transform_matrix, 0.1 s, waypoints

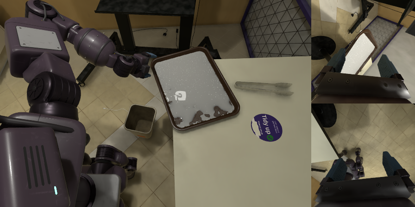R 627 -367 973, 0 1 -100, 0 -100 -1, 94. L 385 559 832, 53 54 -65, 34 57 75, 86. Camera 467 -10 1537, -6 46 -89, 100 1 -7
right matrix: 1.000 0.001 -0.004 0.627 0.001 -1.000 0.007 -0.367 -0.004 -0.007 -1.000 0.973; gripper: 0.094
left matrix: -0.776 0.342 0.530 0.385 0.620 0.565 0.544 0.559 -0.114 0.751 -0.651 0.832; gripper: 0.086

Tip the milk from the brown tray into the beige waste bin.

right matrix: 1.000 0.000 0.003 0.628 0.000 -1.000 -0.001 -0.367 0.003 0.001 -1.000 0.973
left matrix: -0.562 0.232 0.794 0.382 0.819 0.286 0.497 0.509 -0.111 0.930 -0.351 0.807
